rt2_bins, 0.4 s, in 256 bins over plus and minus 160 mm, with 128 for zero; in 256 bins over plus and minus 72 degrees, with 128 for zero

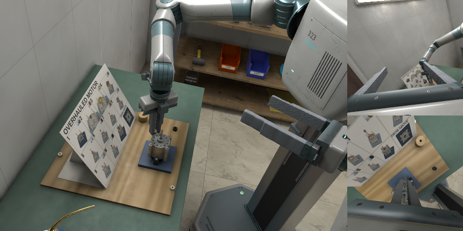R 523 -201 948, 0 0 -100, -98 -17 0, 14. L 460 188 1391, 48 -87 -7, -85 -45 -27, 128. Base. Camera 840 540 1783, -34 -65 -68, -93 35 13

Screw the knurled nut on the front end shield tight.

0 128 128 128 128 128 126 236 128 128 128 128 128 128 0 128 128 128
